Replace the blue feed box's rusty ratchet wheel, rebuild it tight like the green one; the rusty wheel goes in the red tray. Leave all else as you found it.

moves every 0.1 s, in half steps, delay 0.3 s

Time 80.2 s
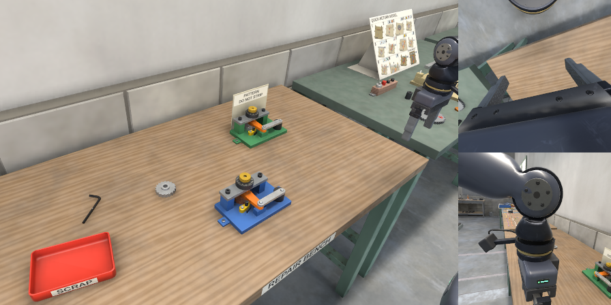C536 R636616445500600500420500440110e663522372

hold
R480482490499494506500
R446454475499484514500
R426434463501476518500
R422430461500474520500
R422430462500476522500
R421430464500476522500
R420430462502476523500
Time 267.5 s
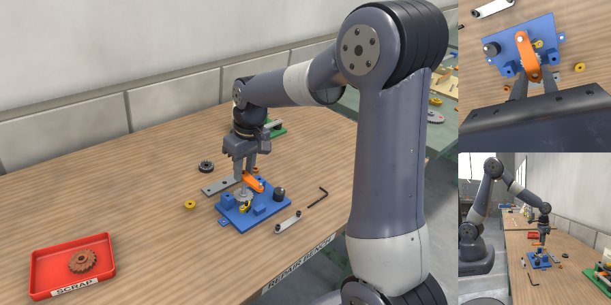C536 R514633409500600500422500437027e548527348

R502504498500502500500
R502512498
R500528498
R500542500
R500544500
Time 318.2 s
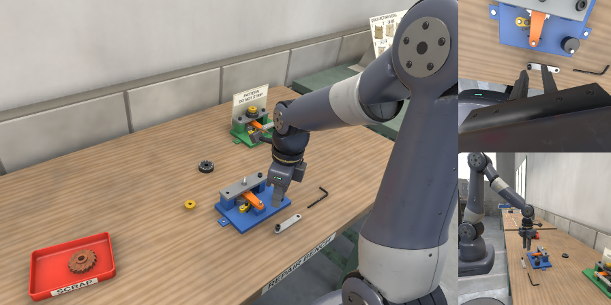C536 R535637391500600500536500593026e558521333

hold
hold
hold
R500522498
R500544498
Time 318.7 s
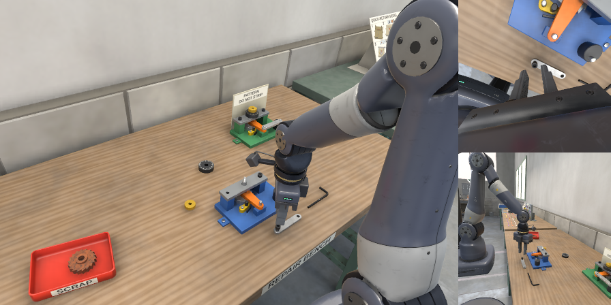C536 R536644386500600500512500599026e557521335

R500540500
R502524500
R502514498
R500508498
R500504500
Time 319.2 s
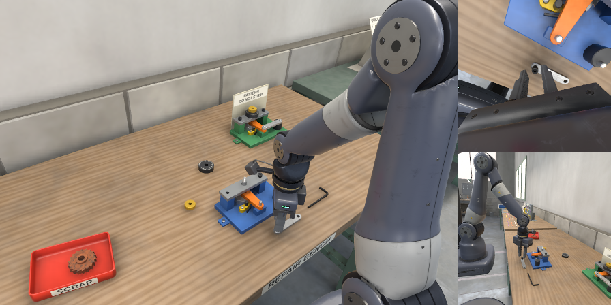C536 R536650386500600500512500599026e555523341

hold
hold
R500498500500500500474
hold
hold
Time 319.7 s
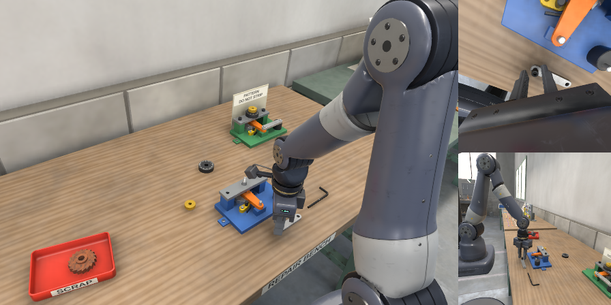C536 R536653386500600500512500599026e554524343

hold
hold
hold
hold
hold
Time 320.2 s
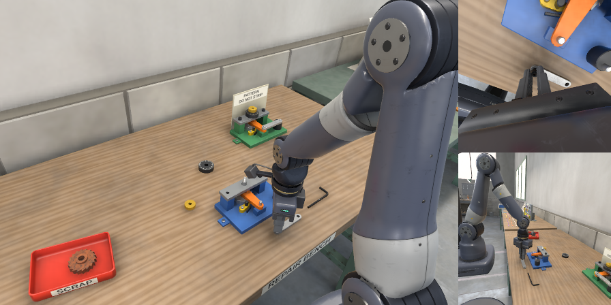C536 R536653386500600500512500599012e554524343

R502488498
R502472498500496500500
R500442500500484500500
R493416505500472500500
R470416517500464500500
R447436531500462500500
R427464541500464500500
R416486547498464500500
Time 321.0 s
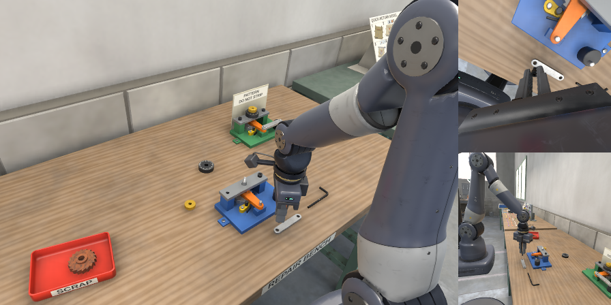C536 R536641387500600500501500600012e558521333

R411498550500464500500
R413504548500464502500
R431512540500462502500
R452520529500466502500
R475514514502480502500
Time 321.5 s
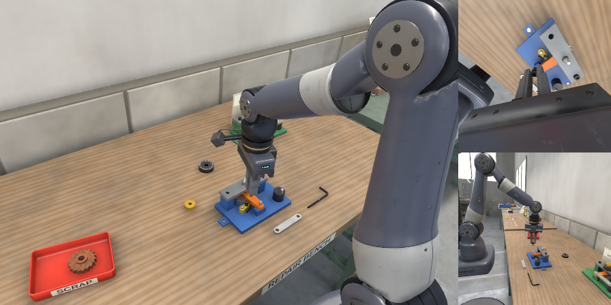C536 R516632397501600500467501594012e551523338

R493504503502492500500
hold
hold
hold
hold
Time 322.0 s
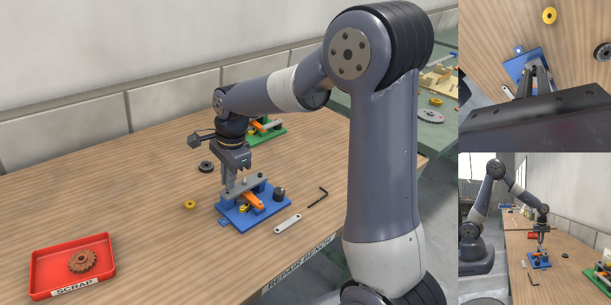C536 R504635403500600500446500584012e544527346

R502498500
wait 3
R502504498
R502510498
R502512498
R502510500
R500510500
R500510500
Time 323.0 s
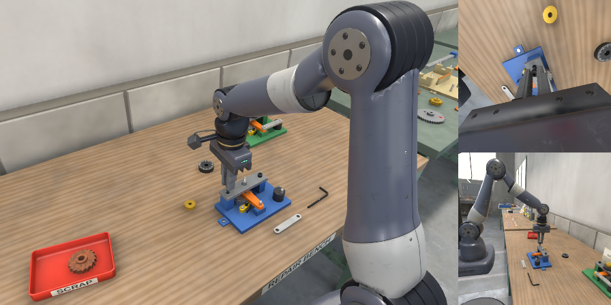C536 R504636403501600500445500584012e543527346

R502508498
R502506498
R502504498
hold
hold
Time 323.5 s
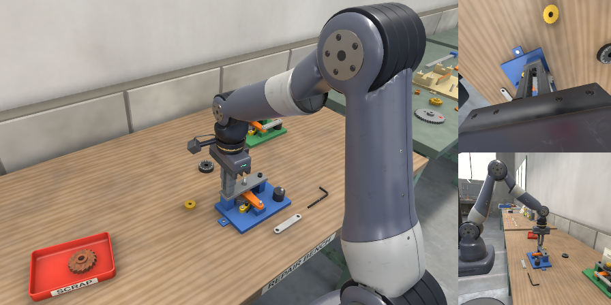C536 R504639403501600500445500584012e542528348

R502500500500538500500
R502500500500574500500
R502500500500588500500
R502500498500586500500
R502500498502588500500
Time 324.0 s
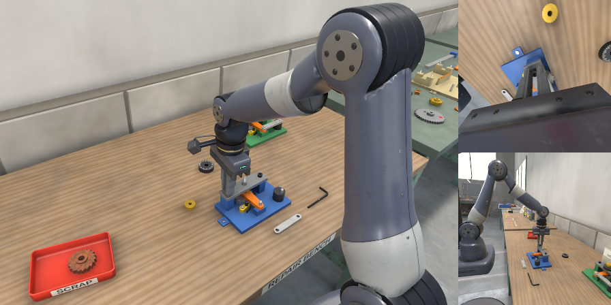C536 R504640403501600500455500589012e542528348

R502500498502590500500
R502500498500588500500
R502500498500580500500
R500500498500552500500
hold
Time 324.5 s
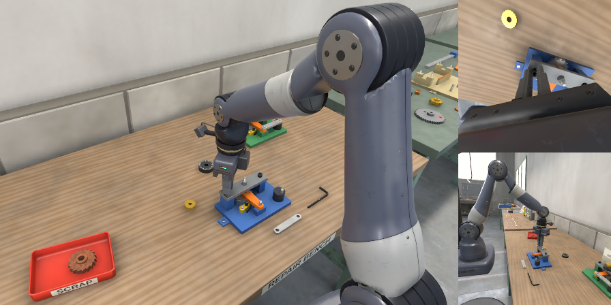C536 R504640403500600500535500594012e542528348

hold
R500500498500500500500
hold
hold
R500500498500452500510
R500500498500406500507
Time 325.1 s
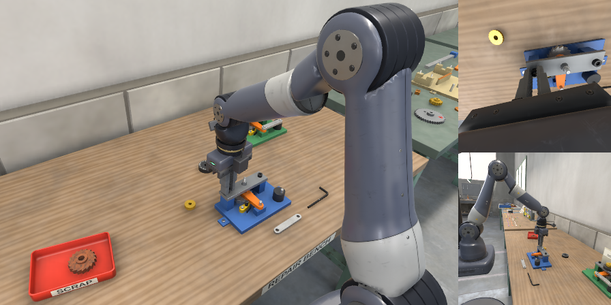C536 R504640403500600500568500573012e542528348

R502500500500390500500
R502500500500388500500
R502498500498390500500
R500498498498390500500
R500500500500388500500
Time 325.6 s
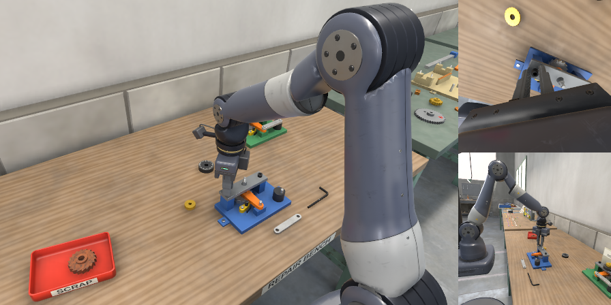C536 R504640403500600500510500600019e542528348

R502500498500388500500
R502498498498390500500
R502498500498390502500
R502500500500388502500
R502500498500390500500
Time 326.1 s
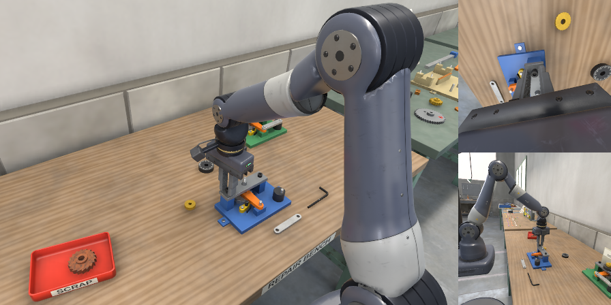C536 R504640403501600500419501559019e542528348

R500498498500388500500
R500498500500390500500
R502498500500390500500
R502500500498390500500
R502500500498390500500
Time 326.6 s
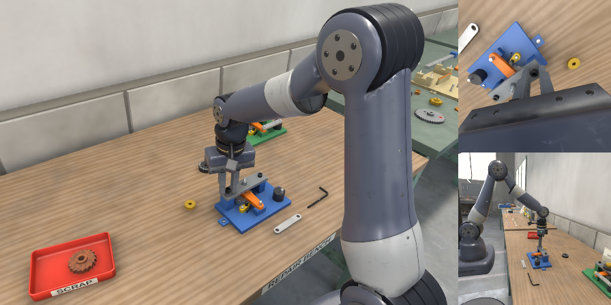C536 R504640403501600500405501469019e542528348

R500500500500390500500
R502498498500388500500
R502498498500386500500
R502500500500390500500
R500500500500390500500
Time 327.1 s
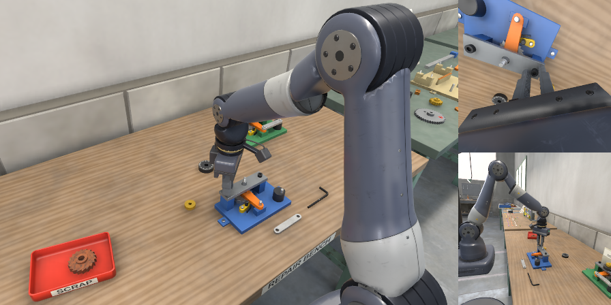C536 R504640403501600500489500401019e542528348

R500498500498390500500
R502498498498388500500
R502500498500388502500
R502500498500390502500
R502498500500388500500
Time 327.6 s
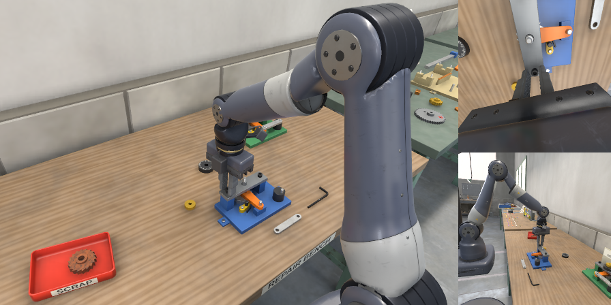C536 R504640403501600500581499441019e542528348

R500498500500404500481
R500500500500482500500
R502500500500564500500
R500500500500604500500
R500500500500610500500
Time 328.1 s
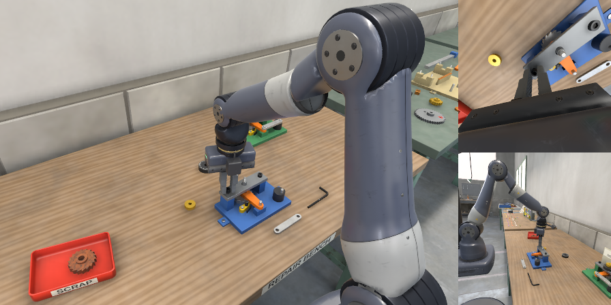C536 R504640403501600500596500527013e542528348

R502500500502612500500
R502500500502610500500
R502500500500610500500
R502500500500612500500
R502500500500610500500
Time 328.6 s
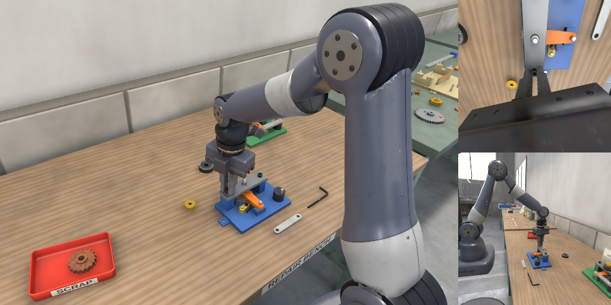C536 R504640403500600500584500445012e542528348

R502500500500610500500
R502500498500612498500
R502500498500612498500
R502500498500610500500
R502500498502610500500
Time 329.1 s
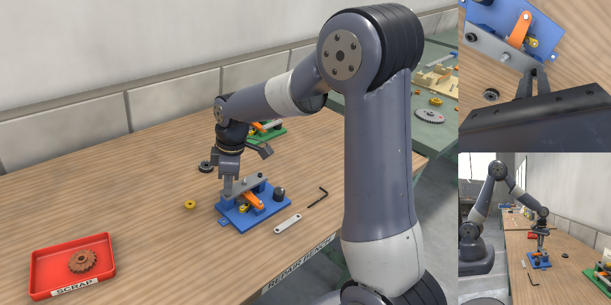C536 R504640403500600500495500400012e542528348

R502500498502612500500
R502500498500612500500
R500500498500612500500
R500500498500612500500
R500500498500612500500
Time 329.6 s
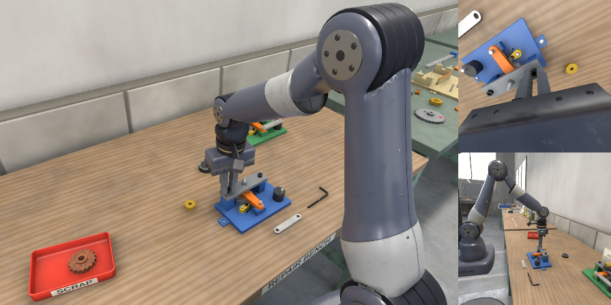C536 R504640403500600500407500463012e542528348

R500500498500612500500
R500500498500612500500
R500500498500610500500
R500500498500610500500
R500500498500612500500
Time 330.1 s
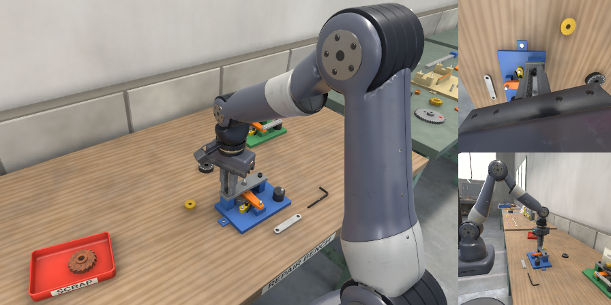C536 R504640403500600500422500562012e542528348

R500500498500612500500
R500500500500612500500
R500500500500612500500
R500500500500602498500
R500500500500564498500
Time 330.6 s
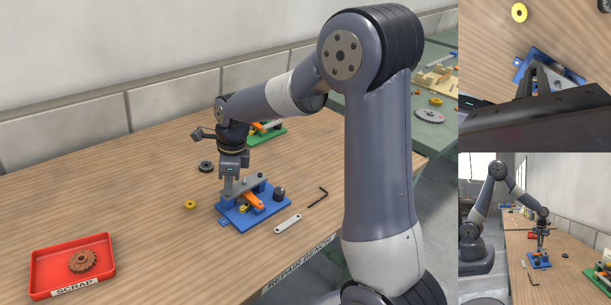C536 R505640403500600500504500600012e542528348

R500500500502524500500
hold
hold
R500500500500456500510
R500500500500412500507
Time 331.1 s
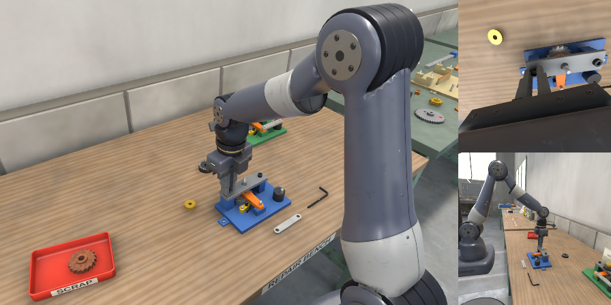C536 R504640403500600500569500573012e542528349

R500500500500396500500
R502498498500398500500
R502498498498396500500
R502498498498396502500
R502500500500396502500
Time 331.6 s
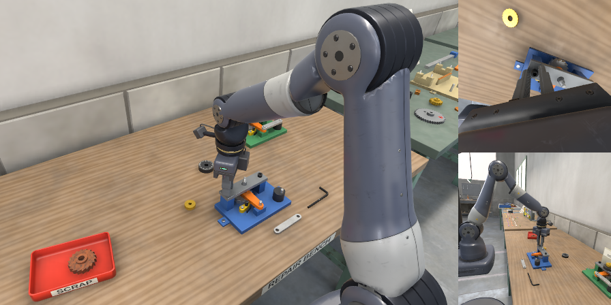C536 R504640403501600500514500599019e542528348

R502500500500398500500
R500498500500396500500
R500498500500396500500
R502500498500396500500
R502500498498396500500
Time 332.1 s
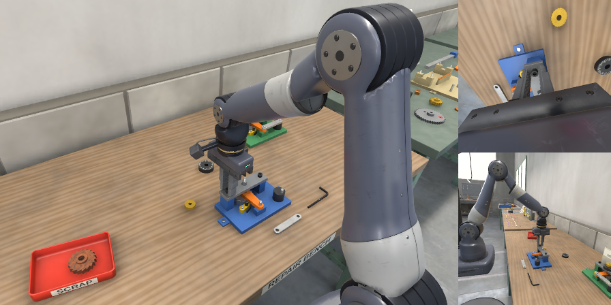C536 R504640403501600500433501574019e542528348

R502498500498396500500
R502498500500396500500
R502500498500396500500
R500500498498398500500
R500500500498396500500
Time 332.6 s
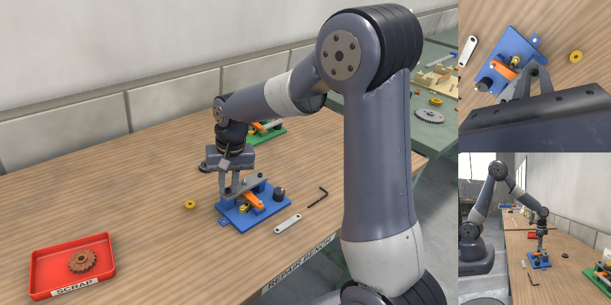C536 R504640403501600500403501476019e542528349

R500498500500396502500
R502498498500396502500
R502500498500396500500
R502500500500394500500
R502498500500396500500
